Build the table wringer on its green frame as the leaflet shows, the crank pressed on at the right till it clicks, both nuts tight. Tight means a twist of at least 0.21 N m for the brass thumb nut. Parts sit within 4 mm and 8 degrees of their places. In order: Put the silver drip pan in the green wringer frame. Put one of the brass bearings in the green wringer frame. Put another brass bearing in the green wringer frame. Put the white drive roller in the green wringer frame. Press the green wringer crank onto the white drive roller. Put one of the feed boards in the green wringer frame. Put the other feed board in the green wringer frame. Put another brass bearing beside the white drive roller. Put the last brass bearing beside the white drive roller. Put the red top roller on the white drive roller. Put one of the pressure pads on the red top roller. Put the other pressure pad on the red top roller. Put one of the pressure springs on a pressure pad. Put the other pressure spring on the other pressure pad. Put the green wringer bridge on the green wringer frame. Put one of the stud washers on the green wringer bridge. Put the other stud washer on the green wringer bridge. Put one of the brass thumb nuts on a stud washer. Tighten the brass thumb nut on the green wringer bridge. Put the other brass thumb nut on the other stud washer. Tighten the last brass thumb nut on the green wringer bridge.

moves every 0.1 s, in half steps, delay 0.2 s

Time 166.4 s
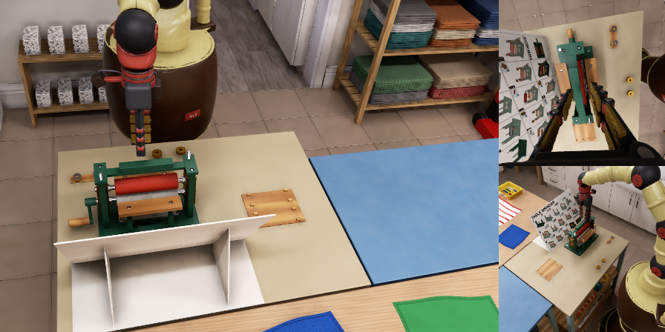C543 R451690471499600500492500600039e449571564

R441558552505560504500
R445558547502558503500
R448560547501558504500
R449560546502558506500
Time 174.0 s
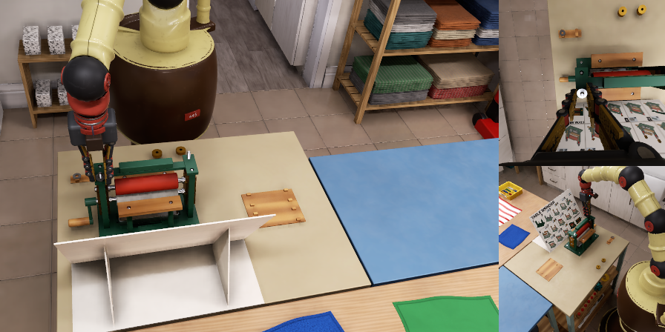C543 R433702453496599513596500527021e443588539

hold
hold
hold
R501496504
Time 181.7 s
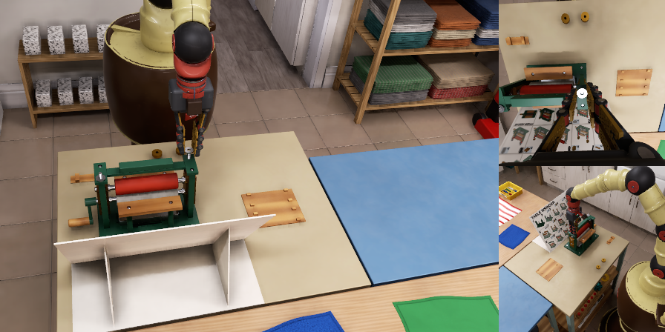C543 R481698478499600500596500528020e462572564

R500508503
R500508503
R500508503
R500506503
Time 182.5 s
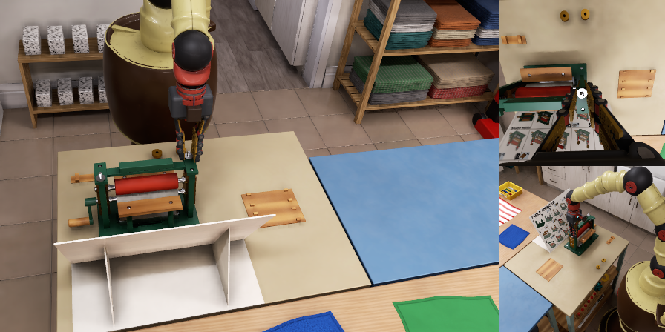C543 R481702478499600500596500528020e462573562

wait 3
R501498504
hold
hold
R501498504500500500515
R501498504500500500512
hold
hold
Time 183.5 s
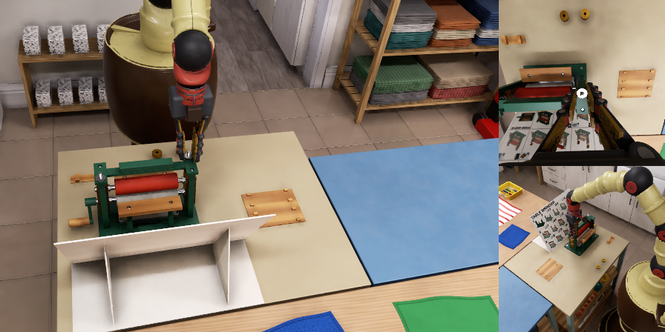C543 R481702478500600500596500527021e462573562

hold
hold
hold
hold
R500496503
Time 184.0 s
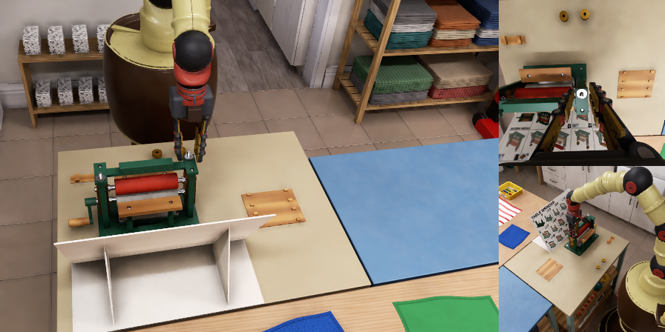C543 R481702478500600500596500527032e462573562

hold
R498496501
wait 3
R501468504
R500444507500498500514
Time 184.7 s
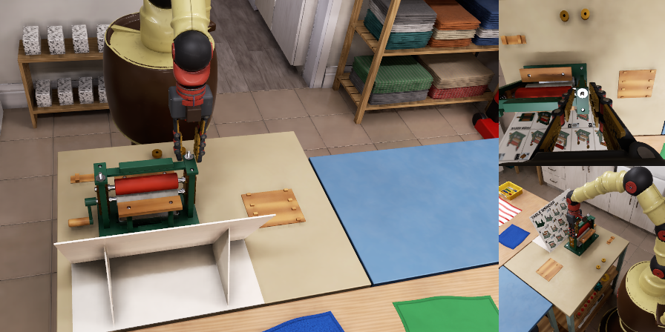C543 R481702478500600500596500527032e462573562

R497440522500492500500
R492462546500482500500
R487498572500470500500
R485530589500458500500
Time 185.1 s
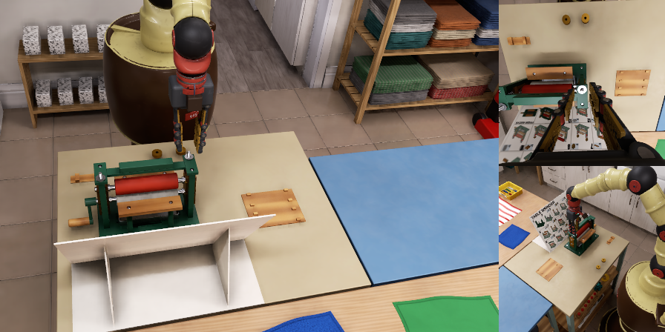C543 R480694481499600500595500531033e460569569

R482552596500450500500
R484558592500446500500
R484564588501442502500
R484568585501440502500
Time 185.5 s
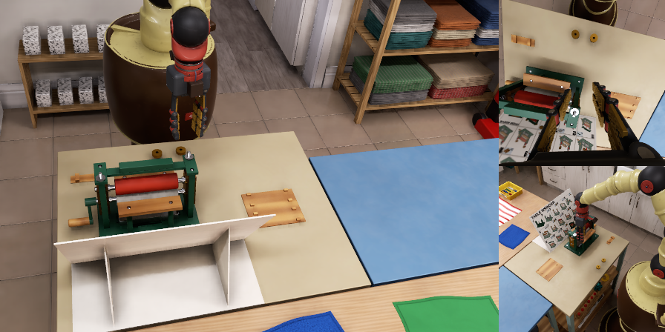C543 R477701498500600499581501559046e458566579

R483572583502440499500
R484574582502442499500
R484576578500446500500
R487580572500450500500
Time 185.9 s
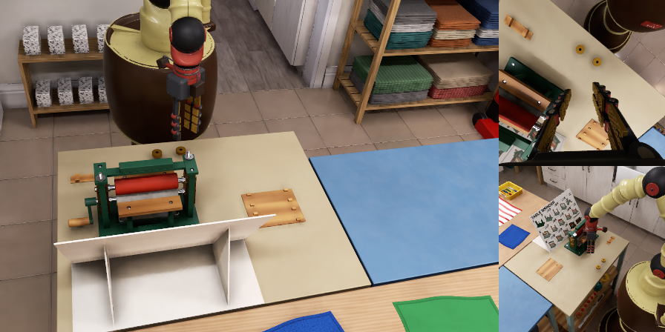C543 R474716515500600500549500587046e458567581

R489576558500458500500
R491568544500468500500
R494548525500480500500
R495530514500490500500
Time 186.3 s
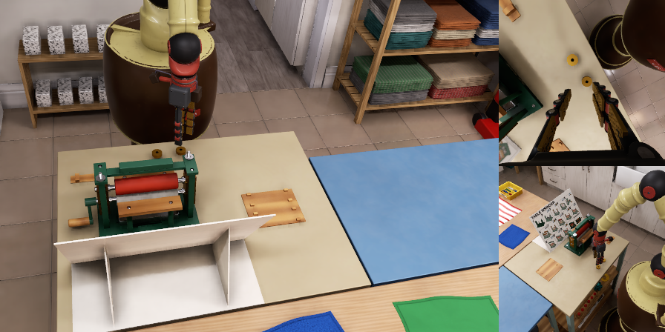C543 R472732529499600500517500599046e460573576

R498510504500496500500
R498502504500498500500
hold
hold
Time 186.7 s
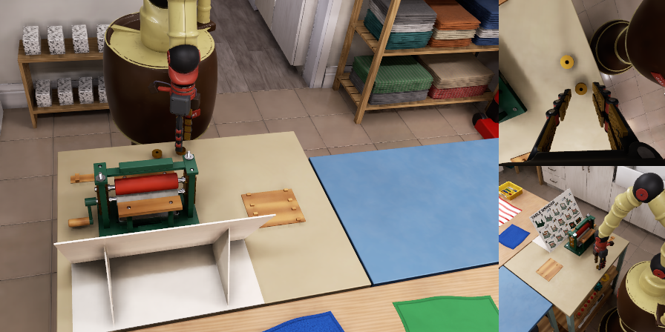C543 R471739531499600500509500600046e461575574

R500516500
R499532498500500500468
R498534501
R500520500
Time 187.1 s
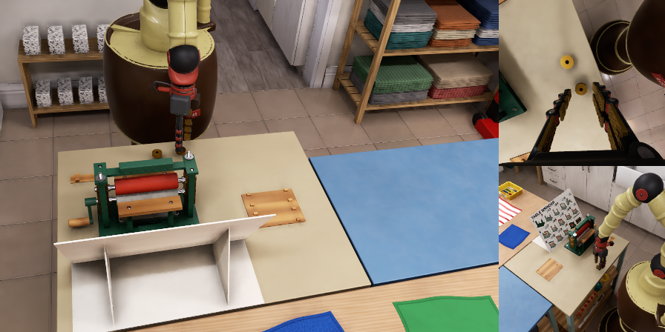C543 R471741531499600500509500600046e462577570

R500508503
hold
hold
hold
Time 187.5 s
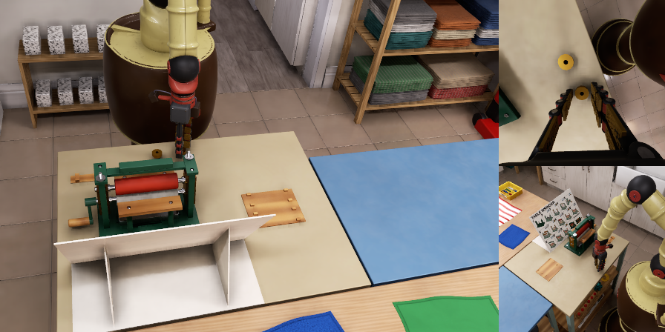C543 R471746531499600500509500600031e462579568

hold
hold
hold
R499470498500496500500
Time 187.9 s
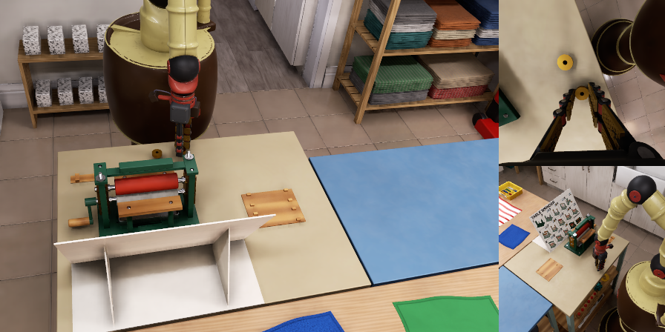C543 R471746531499600500509500600028e462579568

R501442494500490500500
R505418476499476498500
R507410462500462500500
R511408444500452500500
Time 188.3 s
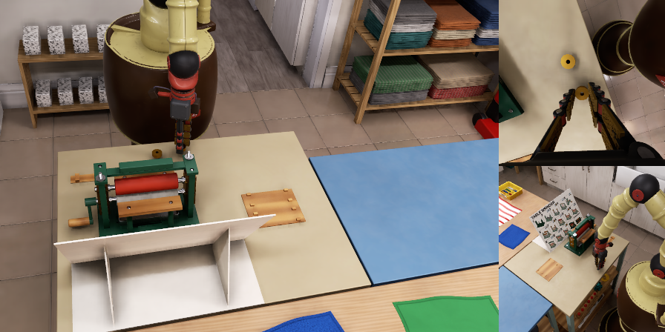C543 R472738530499600500504500600028e460574575

R512412436500446500500
R512418433500442500500
R512422433500440500500
R512426433500440500500
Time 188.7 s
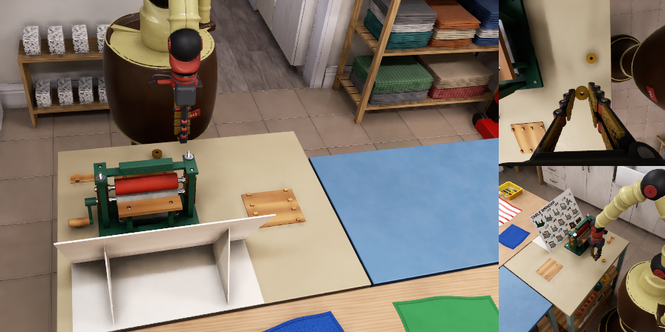C543 R474720518500600499469500595028e458567581

R512428433500442500500
R514432432500442500500
R516432428500440500500
R515434421498442501500
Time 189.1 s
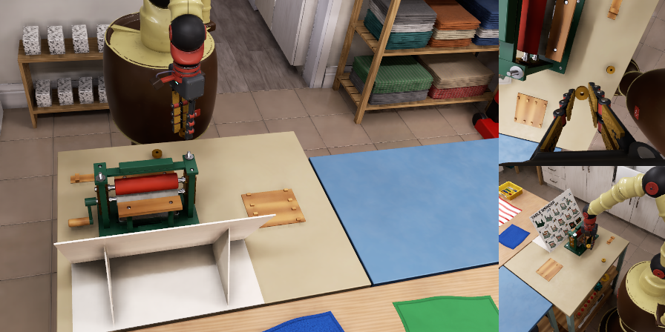C543 R476705504499600500432500574028e458566579

R516436418497446500500
R515450421499454498500
R513468428500462500500
R508496451498474501500
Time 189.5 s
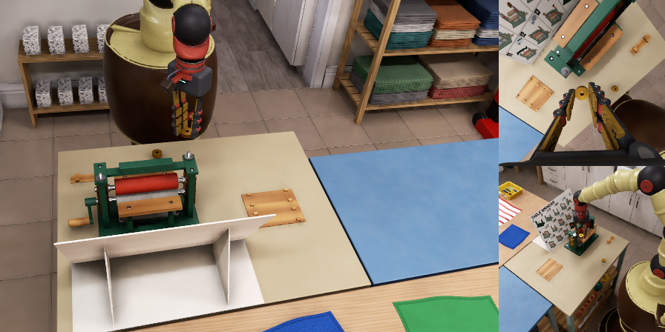C543 R479692487499600499409500541028e460567572

R505516476497484500500
R500520497
R499514506
R499506506
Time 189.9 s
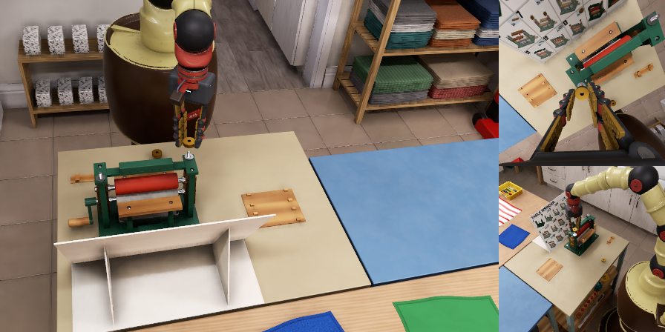C543 R481693477499600499403499524028e461570566

hold
hold
hold
R501500502
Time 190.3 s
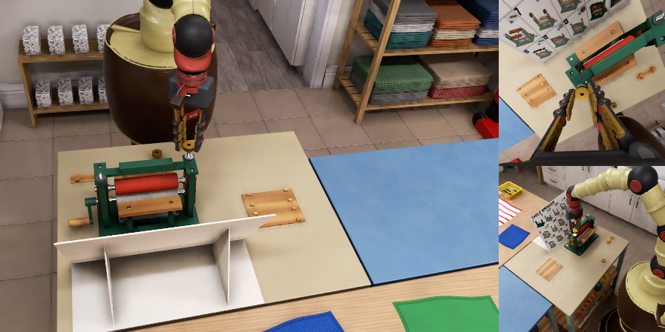C543 R481695478499600499403500524028e461570566

R501502502
R502506503
R501506504
R501508504
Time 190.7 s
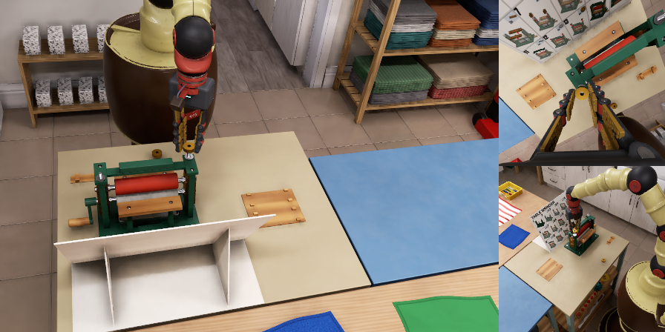C543 R481695477499600499403500524028e461571565

R500508503
R500510503
R500508503
hold
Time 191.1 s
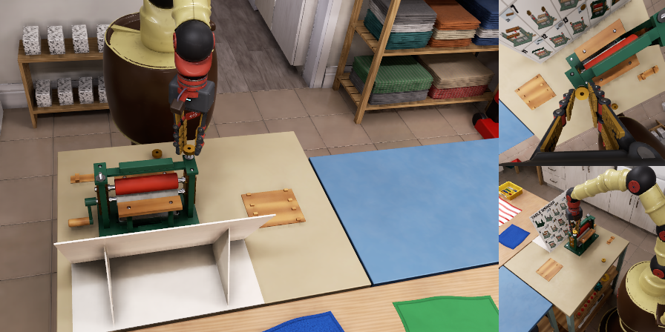C543 R481698478499600499403500524028e462572564

hold
R501498502500548500500
R501498502499596498500
R500498503499618498500
